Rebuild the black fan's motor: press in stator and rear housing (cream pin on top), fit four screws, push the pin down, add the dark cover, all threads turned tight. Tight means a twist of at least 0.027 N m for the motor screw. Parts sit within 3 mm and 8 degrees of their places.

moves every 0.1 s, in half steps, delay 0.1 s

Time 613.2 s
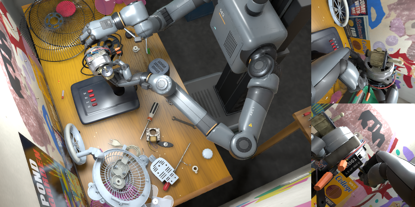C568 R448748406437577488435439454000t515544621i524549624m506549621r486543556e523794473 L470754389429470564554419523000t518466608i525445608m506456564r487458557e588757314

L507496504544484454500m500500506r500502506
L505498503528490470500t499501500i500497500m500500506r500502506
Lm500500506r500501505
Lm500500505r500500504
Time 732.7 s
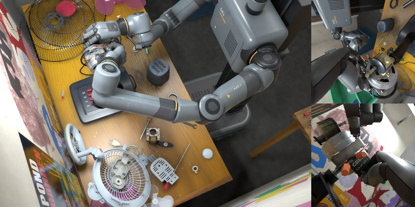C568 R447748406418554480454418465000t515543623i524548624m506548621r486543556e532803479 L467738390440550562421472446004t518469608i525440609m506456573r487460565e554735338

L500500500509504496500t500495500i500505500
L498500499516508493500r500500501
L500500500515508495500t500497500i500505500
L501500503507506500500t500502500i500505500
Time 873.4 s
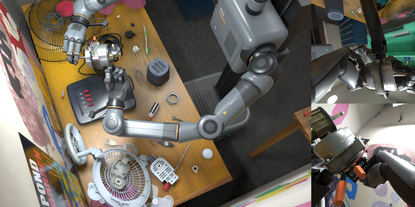C568 R438748388479558421498419441000t515540622i524548622m506547622r486543556e507763500 L471752386472437572454443432000t516460607i524450609m506455565r487458558e562766333

hold
hold
hold
hold
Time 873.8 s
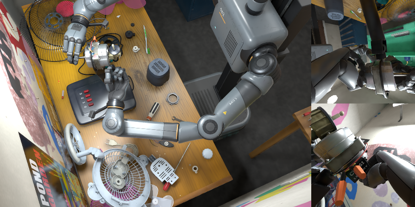C568 R438748388479558421498419441000t515540622i524548622m506547622r486543556e507763500 L471752386472437572454443432000t516460607i524450609m506455565r487458558e562766333

hold
hold
hold
hold
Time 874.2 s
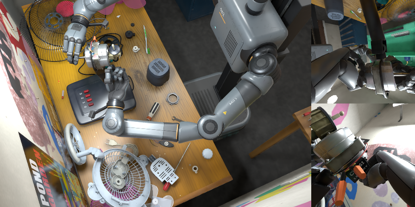C568 R438748388479558421498420441000t515540622i524548622m506547622r486543556e507763500 L471752386472437572454443432000t516460607i524450609m506455565r487458558e562766333

hold
hold
hold
hold
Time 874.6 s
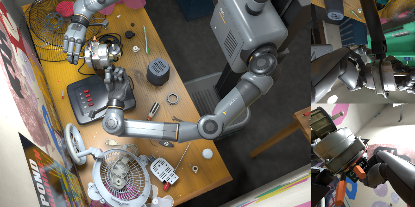C568 R438748388479558421498419441000t515540622i524548622m506547622r486543556e507763500 L471752386472437572454443432000t516460607i524450609m506455565r487458558e562766333

hold
hold
hold
hold
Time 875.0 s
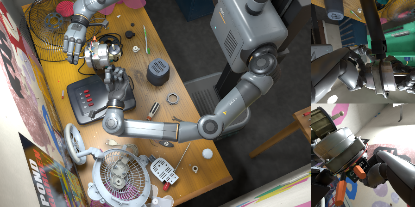C568 R438748388479558421498420441000t515540622i524548623m506547622r486543556e507763500 L471752386472437572454443432000t516460607i524450609m506455565r487458558e562766333

hold
hold
hold
hold
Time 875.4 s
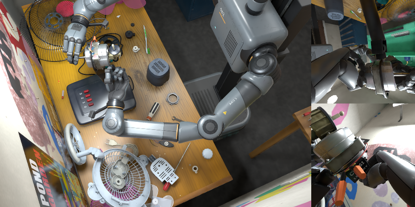C568 R438748388479558421498420441000t515540622i524548623m506547622r486543556e507763500 L471752386472437572454443432000t516460607i524450609m506455565r487458558e562766333

hold
hold
hold
hold
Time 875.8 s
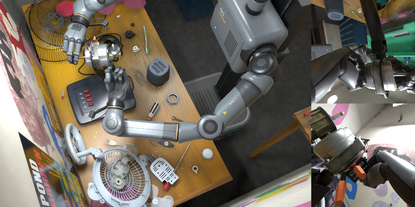C568 R438748388479558421498420441000t515540622i524548623m506547622r486543556e507763500 L471752386472437572454443432000t516460607i524450609m506455565r487458558e562766333

hold
hold
hold
hold
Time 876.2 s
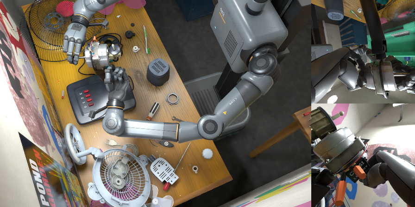C568 R438748388479558421498420441000t515540622i524548623m506547622r486543556e507763500 L471752386472437572454443432000t516460607i524450609m506455565r487458558e562766333

hold
hold
hold
L504504500499494506500m500501501
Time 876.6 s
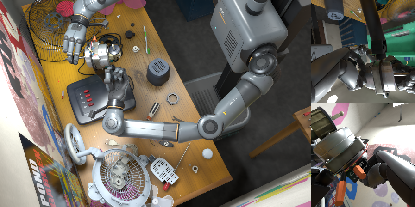C568 R438748388479558421498420441000t515540622i524548623m506547622r486543556e507763500 L471752386472437572454443432000t516460607i524450609m506455565r487458558e562766333

L502510501497486512500t501500499i500499499m500501503r500501502
L497514501496486514500t501505500i501493500m500500506r500501505
L495514501495488511500t501508500i501489500m500500506r500501505
L491508504m500500506r500501505
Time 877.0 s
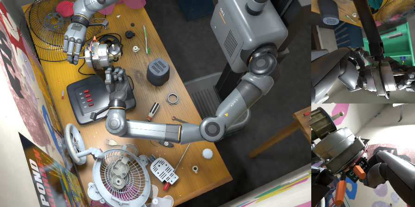C568 R438748389479558421498419441000t515540622i524548622m506547622r486543556e507763500 L470755386471436571466438430000t517464607i525444608m506456571r487459563e565768332

L492502505r500501504
L494496506
L497494505502500501500m500500501
L498494503
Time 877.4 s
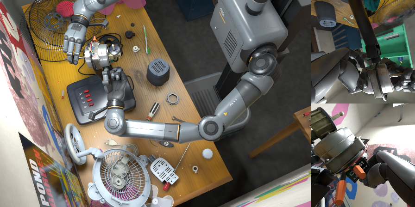C568 R438748389479558421498419441000t515540622i524548622m506547622r486543556e507763500 L467755387471435571467438429004t517468607i525439609m506456575r487460566e563768333

L501496503
hold
L503498502
hold
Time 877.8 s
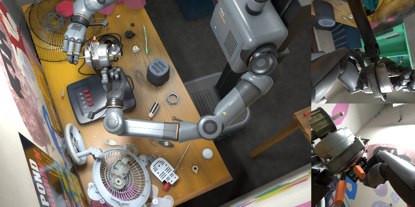C568 R438748389479558421498419441000t515540622i524548622m506547622r486543556e507763500 L467755387471435570467438429004t517468607i525439609m506456575r487460567e563768334

hold
hold
hold
hold
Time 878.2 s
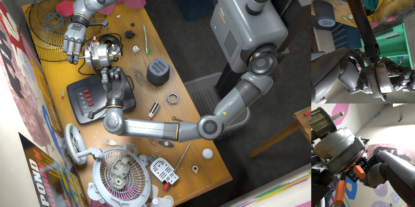C568 R438748389479558421498419441000t515540622i524548622m506547622r486543556e507763500 L467755387471435570467438429004t517468607i525439609m506456575r487460567e563768334

hold
hold
hold
hold
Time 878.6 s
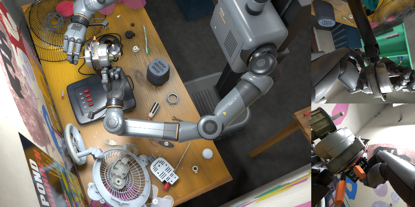C568 R438748389479558421498419441000t515540622i524548622m506547622r486543556e507763500 L467755387471435570467438429004t517468607i525439609m506456575r487460567e563768334

hold
hold
hold
hold
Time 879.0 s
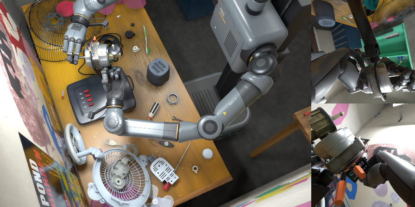C568 R438748389479558421498419441000t515540622i524548622m506547622r486543556e507763500 L467755387471435570467438429004t517468607i525439609m506456575r487460567e563768334

hold
hold
hold
hold
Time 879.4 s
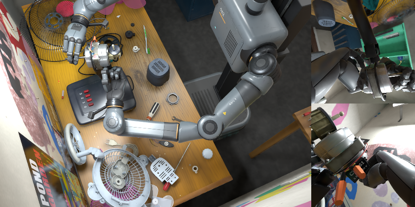C568 R438748389479558421498419441000t515540622i524548622m506547622r486543556e507763500 L467755387471435570467438429004t517468607i525439609m506456575r487460567e563768334

hold
hold
hold
hold
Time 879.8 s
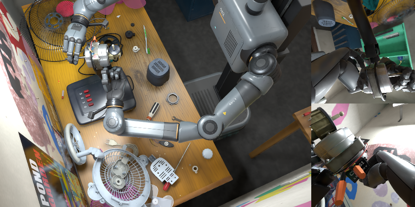C568 R438748389479558421498419441000t515540622i524548622m506547622r486543556e507763500 L467755387471435570467438429004t517468607i525439609m506456575r487460567e563768334

hold
hold
hold
hold
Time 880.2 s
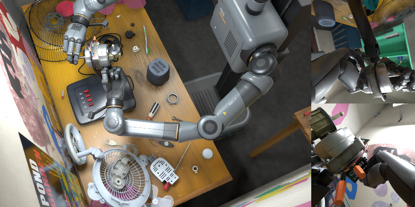C568 R438748389479558421498419441000t515540622i524548622m506547622r486543556e507763500 L467755387471435570467438429004t517468607i525439609m506456575r487460567e563768334

hold
hold
hold
hold
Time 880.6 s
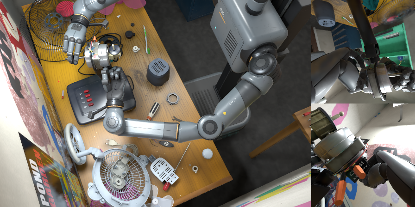C568 R438748389479558421498419441000t515540622i524548622m506547622r486543556e507763500 L467755387471435570467438429004t517468607i525439609m506456575r487460567e563768334

hold
hold
hold
hold
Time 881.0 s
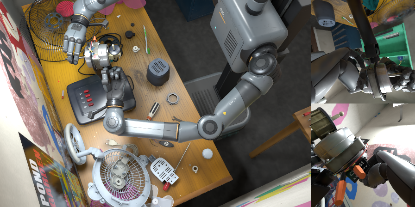C568 R438748389479558421498419441000t515540622i524548622m506547622r486543556e507763500 L467755387471435570467438429004t517468607i525439609m506456575r487460567e563768334

hold
L502498501
L499498502
L498498503
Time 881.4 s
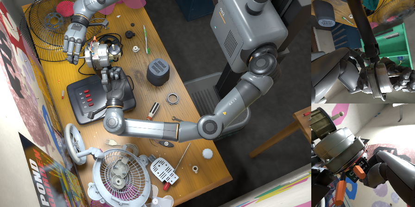C568 R438748389479558421498419441000t515540622i524548622m506547622r486543556e507763500 L467755387471435570467438429004t517468607i525439609m506456575r487460567e562768334

L498498503
hold
Lt500500501
hold
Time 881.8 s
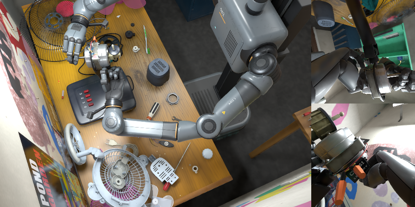C568 R437748389479558421498420441000t515540622i524548622m506547622r486543556e507763500 L466755387471435570467438429004t517468607i525439609m506456575r487460567e562768335

Lt501501501
hold
Lt501495500i500505500
hold
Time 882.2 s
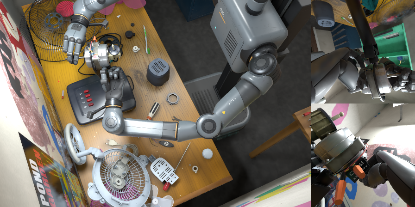C568 R437748389479558421498419441000t515540622i524547622m506547622r486543556e507763500 L466755388471435570467438429003t517468608i525440609m506456575r487460567e562768335

Li499505500
Lt500497500i499505500
Lt500497500i500499500
Lt501500499i500501499
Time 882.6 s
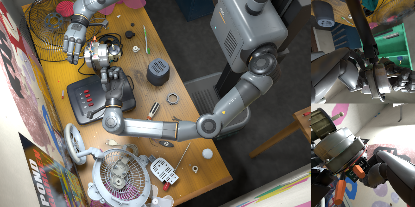C568 R437748389479558421498419441000t515540622i524548622m506547622r486543556e507763500 L466755388471435570467438429000t517463608i525444609m506456575r487460567e562768335

Lt502496497i500506497m500500498r500500498
Lt502492495i499510494m500500497r500500497
Lt501494497i499508496m500500497r500500497
Lt501494497m500500497r500500497
